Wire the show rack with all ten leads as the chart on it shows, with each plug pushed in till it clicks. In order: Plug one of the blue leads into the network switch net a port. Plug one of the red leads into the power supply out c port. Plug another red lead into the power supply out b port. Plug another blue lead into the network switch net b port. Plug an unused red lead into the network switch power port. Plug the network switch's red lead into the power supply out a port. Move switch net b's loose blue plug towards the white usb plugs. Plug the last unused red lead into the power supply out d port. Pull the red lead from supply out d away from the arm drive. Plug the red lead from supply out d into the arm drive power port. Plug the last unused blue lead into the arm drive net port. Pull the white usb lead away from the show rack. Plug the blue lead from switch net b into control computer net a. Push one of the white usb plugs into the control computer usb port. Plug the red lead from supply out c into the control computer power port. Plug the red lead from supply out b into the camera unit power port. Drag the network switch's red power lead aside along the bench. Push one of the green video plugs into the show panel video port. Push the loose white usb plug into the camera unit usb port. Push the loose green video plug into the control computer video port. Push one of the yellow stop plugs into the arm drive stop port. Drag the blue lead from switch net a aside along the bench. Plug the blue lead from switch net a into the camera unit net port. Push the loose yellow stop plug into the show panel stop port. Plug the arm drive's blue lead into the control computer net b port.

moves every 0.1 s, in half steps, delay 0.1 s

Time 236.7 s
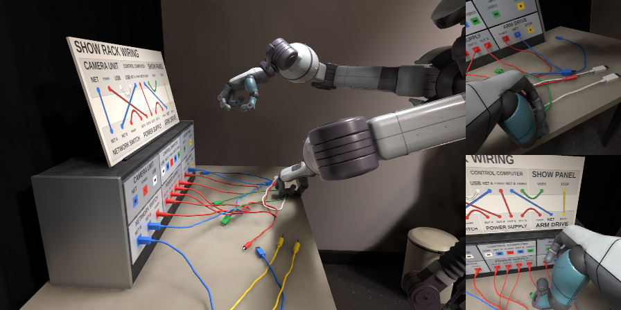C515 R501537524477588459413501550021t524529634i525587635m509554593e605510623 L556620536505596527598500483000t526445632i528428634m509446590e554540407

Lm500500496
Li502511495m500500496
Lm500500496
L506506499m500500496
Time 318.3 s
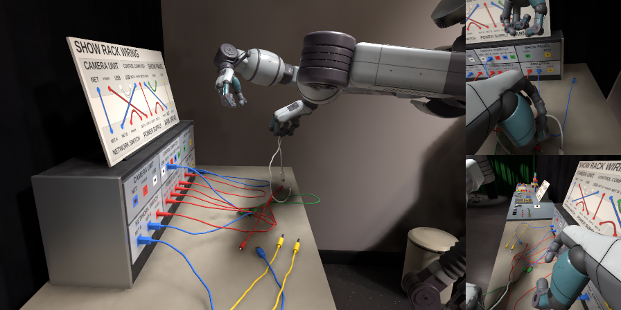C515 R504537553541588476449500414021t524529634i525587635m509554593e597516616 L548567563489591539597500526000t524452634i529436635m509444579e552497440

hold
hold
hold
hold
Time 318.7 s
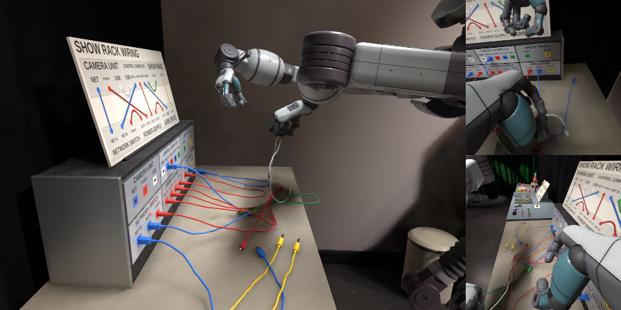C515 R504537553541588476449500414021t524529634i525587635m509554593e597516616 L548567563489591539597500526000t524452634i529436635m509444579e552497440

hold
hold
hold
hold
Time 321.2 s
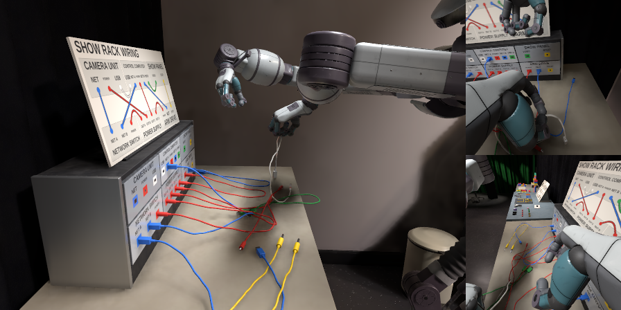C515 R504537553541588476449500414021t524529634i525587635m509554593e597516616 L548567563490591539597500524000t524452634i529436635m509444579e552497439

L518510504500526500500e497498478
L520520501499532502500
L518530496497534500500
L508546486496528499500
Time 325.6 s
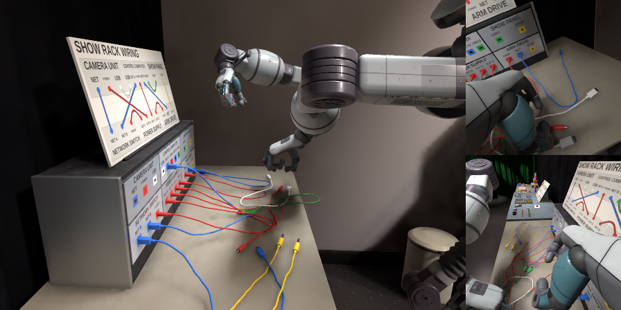C515 R504537553540588476449500414021t524529634i525587635m509554593e597516616 L546599548503598521599500487015t524467633i525417635m509446593e550506426

L500498503
hold
hold
hold
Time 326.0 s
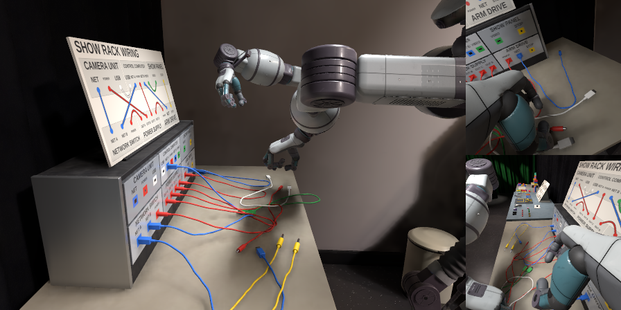C515 R504537553541588476449500414021t524529634i525587635m509554593e597516616 L546598549503598521599500487015t524467633i525417635m509446593e550506427

hold
hold
hold
L500488500
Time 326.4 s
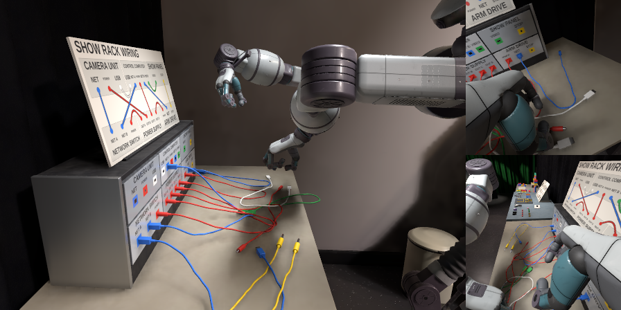C515 R504537553541588476449500414021t524529634i525587635m509554593e597516616 L546598549503598521599500487015t524467633i525417635m509446593e550506427

L499478504503498500500
L492486529508492499500e501504518
L484506556517486498500e500530538
L477532581523482500500e500562551
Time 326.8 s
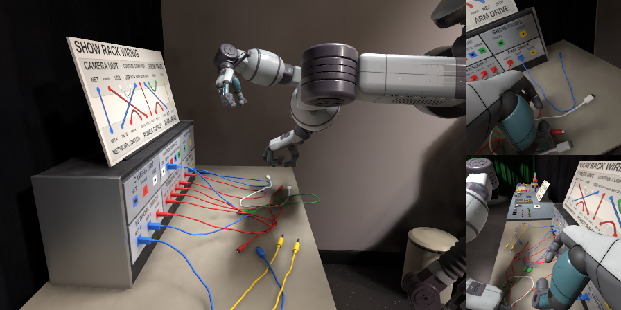C515 R504537553540588476449500414021t524529634i525587635m509554593e597516616 L545596553503597525600500490015t524467633i525417635m509446593e550507430

L473550589526478500500e504582559
L477552581526480500500e508578557
L483542563522484502500
L490530541515488504500
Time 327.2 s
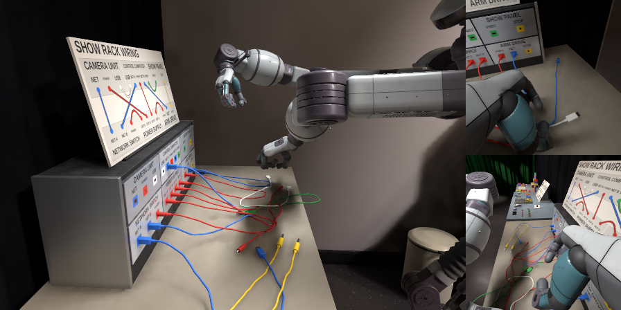C515 R504537553541588476449500414021t524529634i525587635m509554593e597516616 L540605572499591542600499505015t524467633i525417635m509446593e552523442

L493518525510492503500
L496508512
L498504503
hold
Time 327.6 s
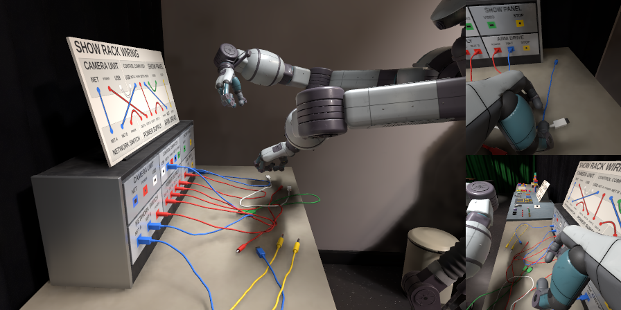C515 R504537553540588476449500414021t524529634i525587635m509554593e597516616 L539608576496588547600500509015t524467633i525417635m509446593e553527444

hold
L501506506
L500512516496498499500e508526519
L499522527488498498500e514540537
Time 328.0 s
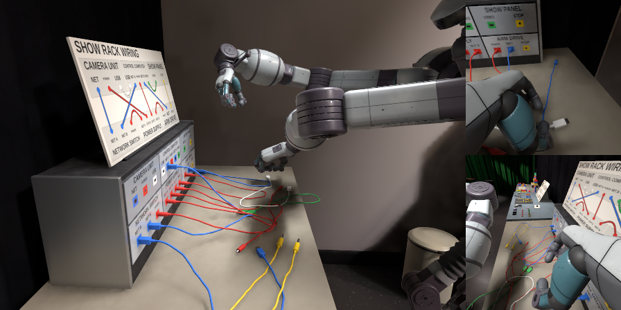C515 R504537553541588476449500414021t524529634i525587635m509554593e597516616 L539608577496588547600500509015t524467633i525417635m509446593e553528445

L499530537483496499500e520548552
L498538534487496500500e522560546
L500540526493498499500e522566527
L498536512e517558511
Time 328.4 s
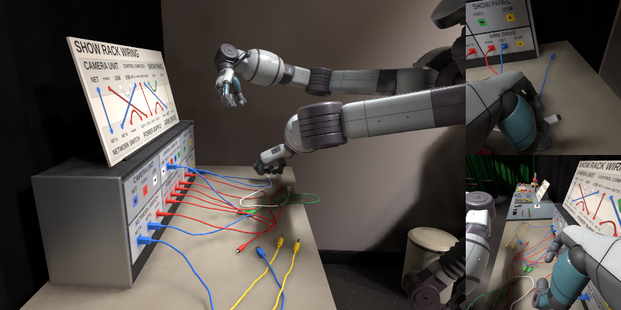C515 R504537553541588476449500414021t524529634i525587635m509554593e597516616 L538615583496592538599500511015t524467633i525417635m509446593e557538454

L499528504e513544503
L500518500e511536496
L500514500t500499500i500501500e509530495
L500514500t500496501i501505501e505520497
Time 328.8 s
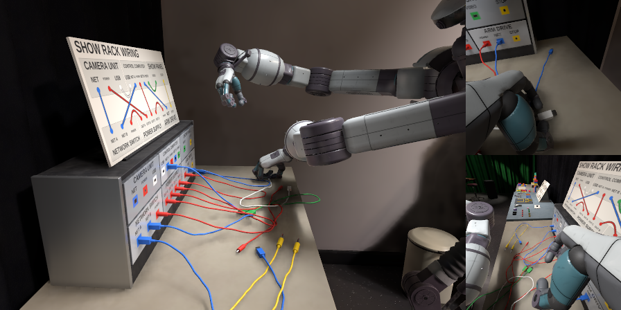C515 R504537553540588476449500414021t524529634i525587635m509554593e597516616 L538620585496593537599500512015t525466633i526417635m509446593e560548455

hold
Li500504501
Lt499498501i500504501
Lt499498501i500505501
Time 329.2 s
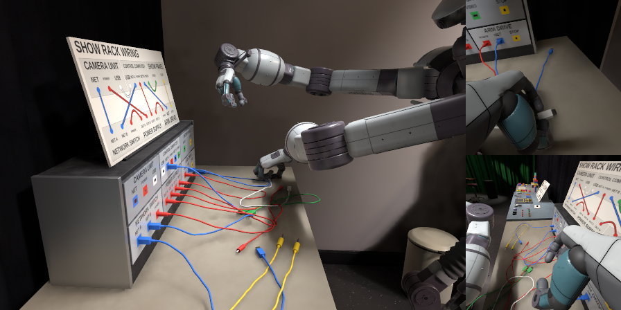C515 R505537553540588476449500414021t524529634i525587635m509554593e597516616 L538620585496593537599500511009t525463633i526422635m509446593e560550454

Lt499498501
Lt499497500i501505500
Li501505500
Lt499501501i499500500
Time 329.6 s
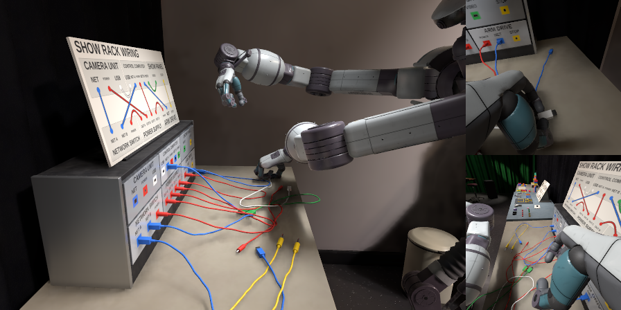C515 R505537553540588476449500414021t524529634i525587635m509554593e597516616 L538620585496593537599500512004t525461632i527428635m509446593e560550454

Lt500494498i501505497m500500498
Lt500487495i502512493m500501496
Lt501481492i503517490
Lm500500496
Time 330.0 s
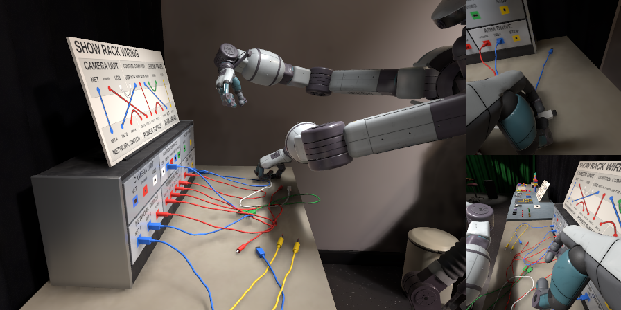C515 R505537553540588476449500414021t524529634i525587635m509554593e597516616 L538620585496593537599500512003t526460632i527429634m509446592e560550454

Lt501481492i503518490m500500496
Lm500500496
Lt501481492m500500496
hold
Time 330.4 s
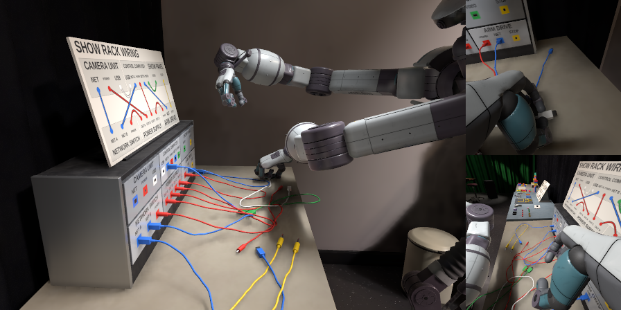C515 R505537553540588476449500414021t524529634i525587635m509554593e597516616 L538620585496593537599500512002t525460632i528429635m509446586e560550455

Li504519489m500500496
Le495478506
L498512499t503481491m500500496e489450514
Le488438518
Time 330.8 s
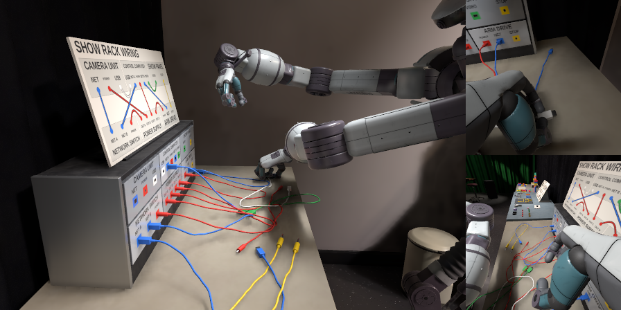C515 R505537553540588476449500414021t524529634i525587635m509554593e597516616 L538620585496593537599500512002t524460632i527429635m509446582e560548455

Le489436520
Lm500498499e494438523
Le497436526
Le500436528
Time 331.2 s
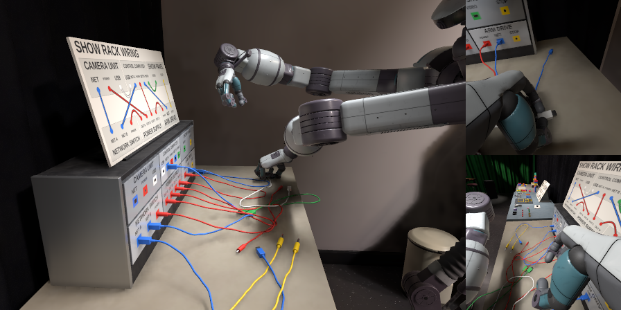C515 R505537553540588476449500414021t524529634i525587635m509554593e597516616 L538620585495593537599500512002t525460632i527429635m509446579e557534459

Le502446527
hold
hold
L498512499500500500500
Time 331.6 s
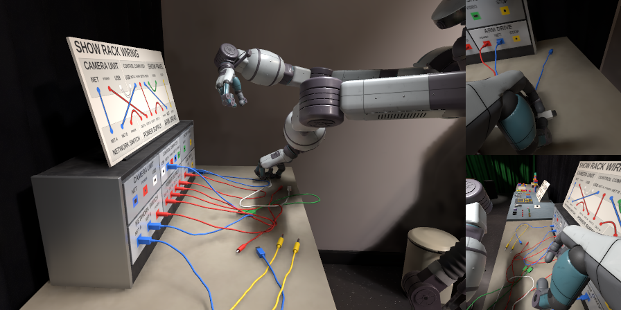C515 R505537553540588476449500414021t524529634i525587635m509554593e597516616 L538620585495593537599500512003t525460632i527429635m509444579e557523464

hold
hold
L500508500
L500502500e499514494
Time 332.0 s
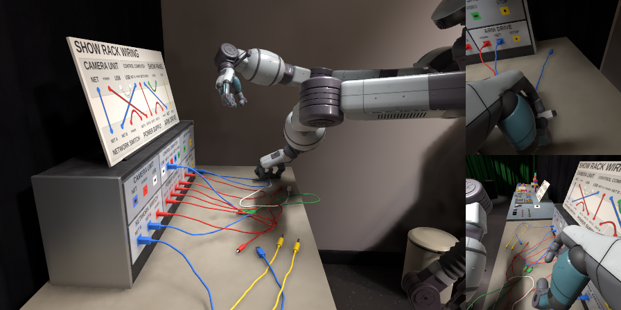C515 R505537553540588476449500414021t524529634i525587635m509554593e597516616 L538620585495593537599500512003t525460632i527429635m509444579e557523464

L500490500e498526486
L500472497500496500500e496530476
L493440487500488500500t504482492i504517489m500500499e493534467
L487420472500482500500t503486494i503514491e494548457
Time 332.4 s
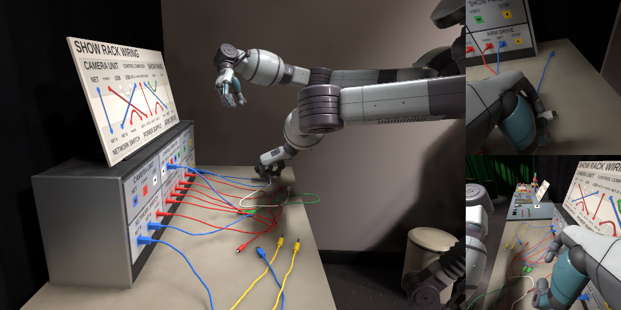C515 R504537553541588476449500414021t524529634i525587635m509554593e597516616 L538616585495593537599500514003t524460632i527429636m509444579e557527461

L472418445500474500500t503484493i503516490e488516447
L459436419500470500500t503482492i504518489e484484444
L451450405500468500500t503481491i501519487e483474438
L448460398500466500500t503479490i499520487e485480435
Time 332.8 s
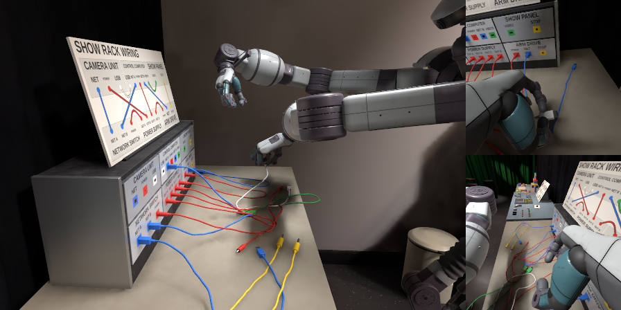C515 R504537553540588476449500414021t524529634i525587635m509554593e597516616 L531600571488593536594500533002t525459633i531430636m509444578e554530450

L448466398500466500500e487480436
L448468398498468499500e488480437
L447466397498468499500e491482437
L447466397498466499500e494482439
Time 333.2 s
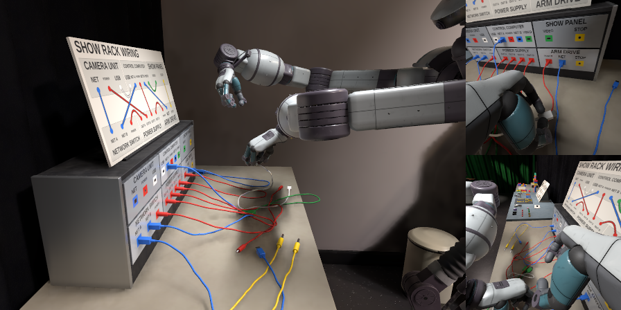C515 R504537553540588476449500414021t524529634i525587635m509554593e597516616 L520592549480593532584500554003t525460634i527429636m509444578e551527435

L448466395497466500500e496480443
L450468396497466500500e498482442
L448466398498466499500e499484443
L446466398498466499500e502486443
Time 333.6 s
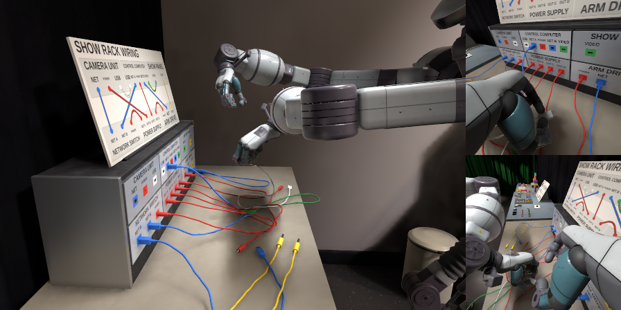C515 R504537553540588476449500414021t524529634i525587635m509554593e597516616 L508585527473593526568500573003t525460634i527429636m509444578e550523422

L446466398500468500500e503482448
L448466398500468500500e504482447
L447466397497466500500t504480490i504519488e504484453
L447466397497466500500t504479489e506484454
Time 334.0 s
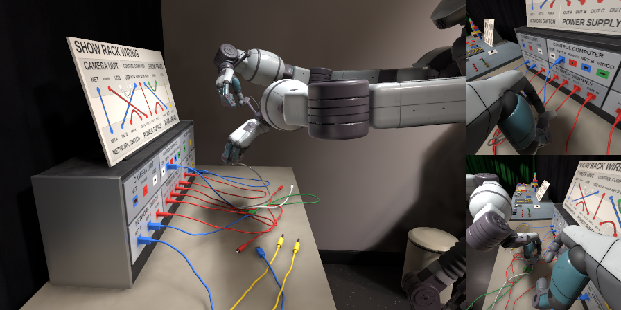C515 R504537553540588476449500414021t524529634i525587635m509554593e597516616 L495577501467593517545499589003t525460634i527429636m509444578e551519407

L447466399500466500500t504478489i505520487e506484457
L443468401500466500500t503480490i504519488e507486462
L434478407498468499500t503482491i504517490e506490474
L424488419500470500500i504518489e501494493
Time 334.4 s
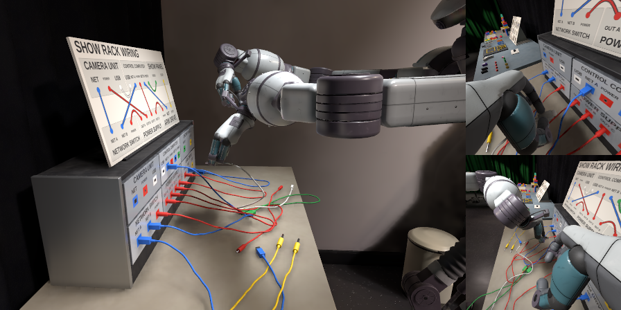C515 R504537553540588476449500414021t524529634i525587635m509554593e597516616 L484571482464593510525499597003t525460634i527429636m509444578e553517400

L423506446499474502500i504517490e496502518
L426516474499480502500t503481490i504518489e492506539
L438522494499486502500t503479489i504519488e492508545
L455520502t503478489i504520487
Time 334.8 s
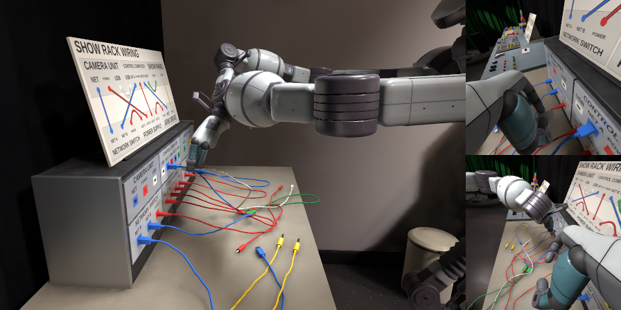C515 R504537553540588476449500414021t524529634i525587635m509554593e597516616 L468573472464593504507499600003t526460634i527429636m509444578e552517402

L471514505499498502500
L483510505
L490506503t503480490i503519488
Lt503484492i502516490
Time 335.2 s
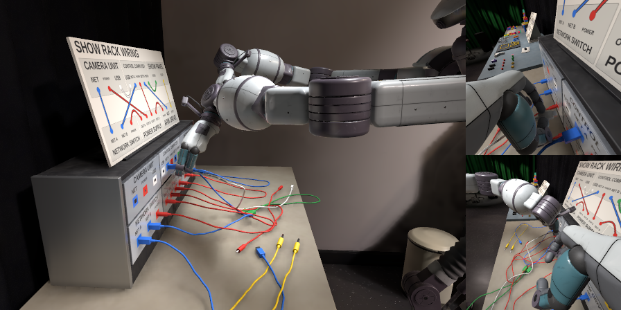C515 R504537553541588476449500414021t524529634i525587635m509554593e597516616 L462575472464593502505500600002t525459634i528429636m509444578e551518408

L499502502t502488494i501512493m500499499
Lt502490495i502511494
hold
Lm500501501
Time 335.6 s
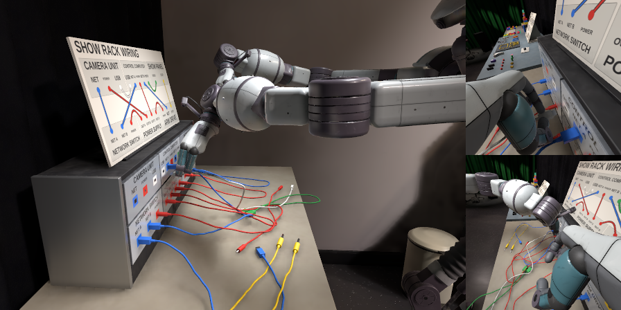C515 R504537553541588476449500414021t524529634i525587635m509554593e597516616 L461576472463593502506500600003t526460634i527429636m509443577e551519408

L499500502
L494498501500502503500
L492496501499506504500
L487494500499512507500
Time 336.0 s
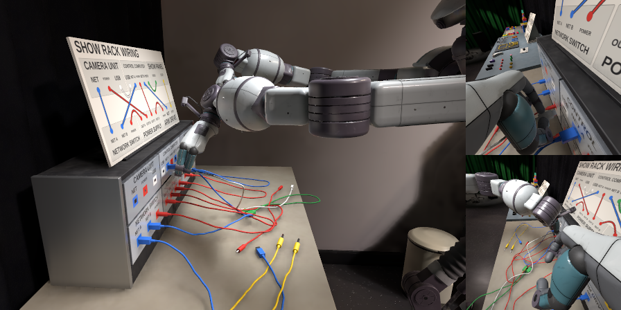C515 R504537553541588476449500414021t524529634i525587635m509554593e597516616 L460575472462592503508500600003t526460634i527429636m509444578e551519408

L484494500498514509500
L486496499499510507500t501488495
L489498501501508506500t501489495
hold
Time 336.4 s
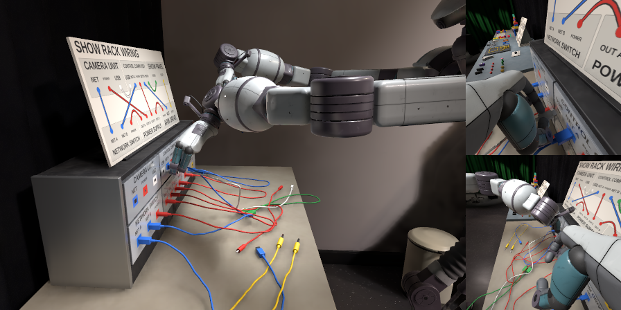C515 R504537553540588476449500414021t524529634i525587635m509554593e597516616 L457574473458590505515501599003t526460634i527429636m509444578e551518406

hold
L500500500
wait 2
L498500499
L496500499
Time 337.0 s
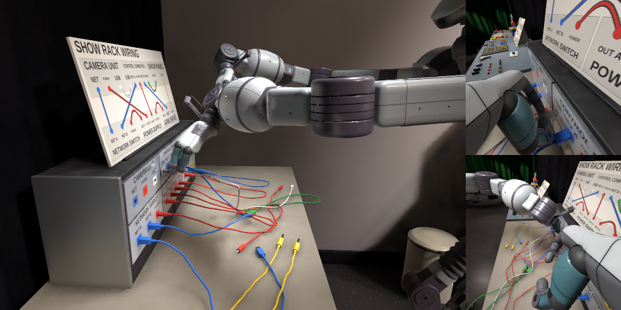C515 R504537553541588476449500414021t524529634i525587635m509554593e597516616 L457574473457590506516501599003t526460634i527429636m509444578e552518405

L494500501
L494500501
L494500501
L494500501
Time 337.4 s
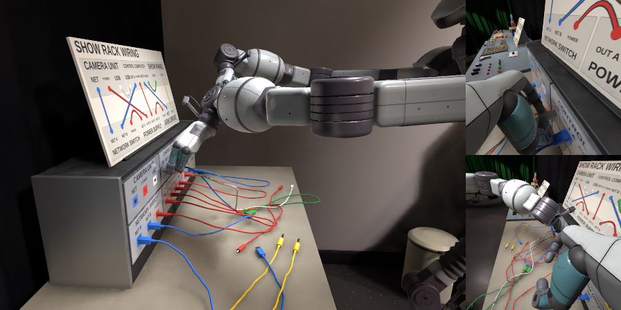C515 R504537553541588476449500414021t524529634i525587635m509554593e597516616 L456574473457590506516501599003t526460634i527429636m509444578e552518406

Lt502488495
Lt502486494i503513493
L497502500t502484492i503515491
Lt502482491i503517490
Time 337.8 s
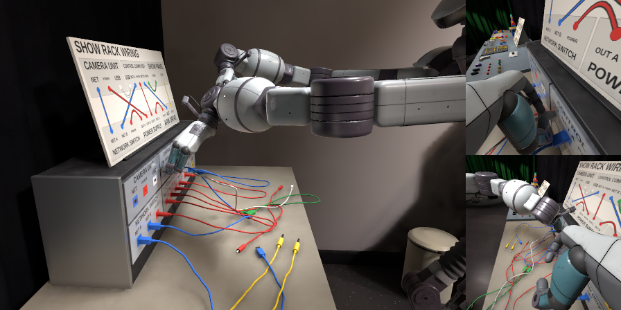C515 R504537553540588476449500414021t524529634i525587635m509554593e597516616 L455574473457590506516501599002t526459634i528429636m509444578e552518406

Lt503480490i504519488
Lt502483491i503517490
Lt503481490i502519488
Lt503483491i503517490
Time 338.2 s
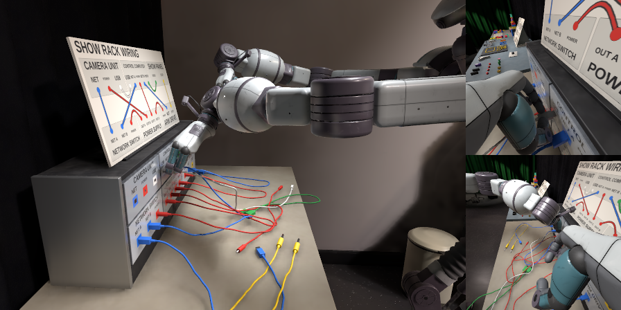C515 R504537553540588476449500414021t524529634i525587635m509554593e597516616 L455574473457590506516501599002t525459634i527429636m509444578e551518406

Lt503481490i504519488
Lt503479489i504521487
hold
Lt503483491i504517490
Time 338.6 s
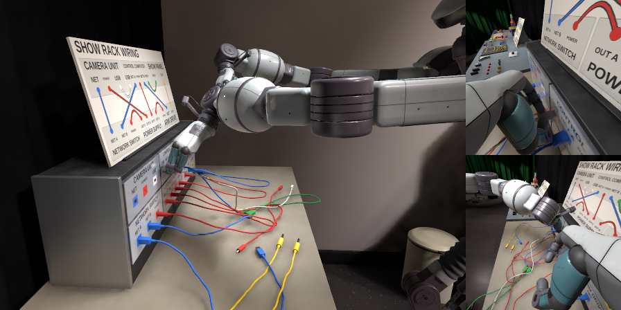C515 R504537553540588476449500414021t524529634i525587635m509554593e597516616 L455574473457590506516501599002t525459634i527429637m509444578e551518406

Lt503482490i504518489
Lt504475485i506524483
Lt504473484i506526482
L496500499t504472483i506527481
L493500499
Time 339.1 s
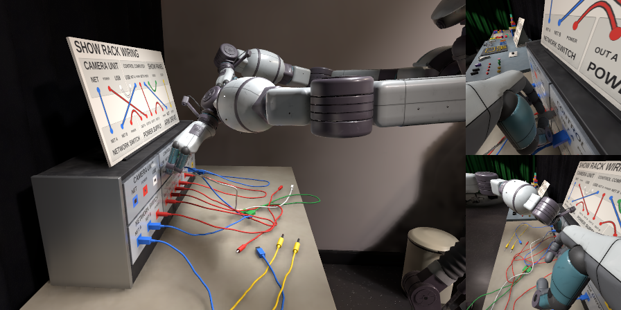C515 R504537553540588476449500414021t524529634i525587635m509554593e597516616 L455574473457590506516501599002t526459634i527429636m509444578e551518406

L489500501
L486502502
L483502502
L482502504
